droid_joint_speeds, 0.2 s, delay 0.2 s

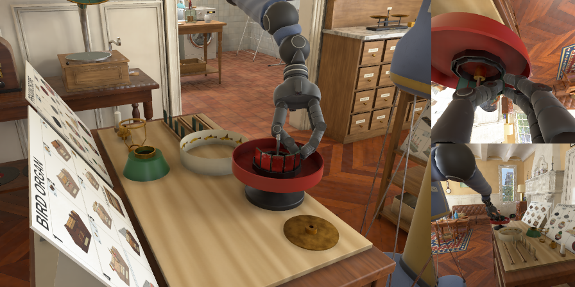R joints 86 39 -100 126 -38 -20 11, 641 88 134, 25 64 -73, -90 43 6, 0, tips 0 -10 176, 15 10 178, -15 10 178. Torso joints 737. Camera 1069 731 493, -30 -86 -42, -94 33 0

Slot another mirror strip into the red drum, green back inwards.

[0.00, 0.00, 0.00, 0.00, 0.00, 0.00, 0.00, 0.98, 0.000, -0.011, 0.003, 0.000, 0.023, 0.002, 0.000, 0.023, 0.002, 0.000]
